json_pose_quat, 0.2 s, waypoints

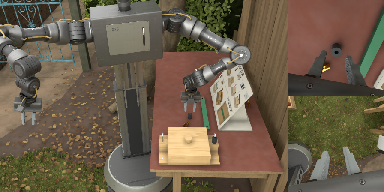R 419 -516 1133, 0 -27 -96, 2 -96 27, 31. L 202 321 866, 0 0 -100, 24 97 0, 41. Base. Camera 1477 -125 1968, -80 11 -59, 17 98 -5
{"right": {"position": [0.419, -0.516, 1.133], "rotation": [0.134, 0.991, 0.011, 0.001], "gripper": 0.031}, "left": {"position": [0.202, 0.321, 0.866], "rotation": [0.000, 0.120, 0.993, -0.001], "gripper": 0.041}, "base": [0.000, 0.000, 0.000]}

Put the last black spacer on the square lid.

{"left": {"position": [0.202, 0.321, 0.855]}}
